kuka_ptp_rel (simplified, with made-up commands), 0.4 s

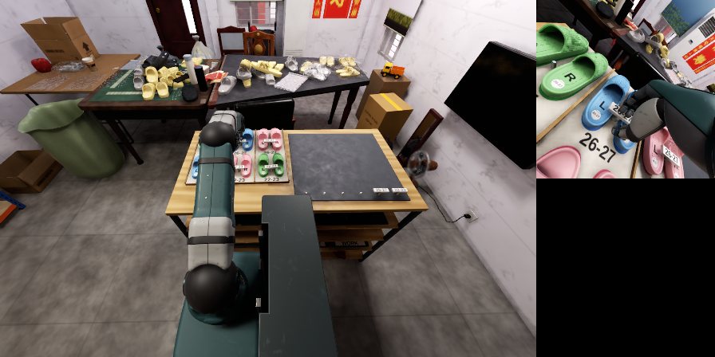R joints 88 60 61 21 0, 101 -749 64, 0 -2 -100, 4 -100 2, 27, tips 15 25 125, 21 67 125, 4 68 125. Torso joints 599. Base. Head -90 50. Camera -60 97 747, 0 -64 -77, -100 0 0

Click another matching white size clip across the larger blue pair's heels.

PTP_REL {A1 0.00, A2 1.35, A3 -0.65, A4 -0.63, A5 -0.01}
GRIP(28.4)
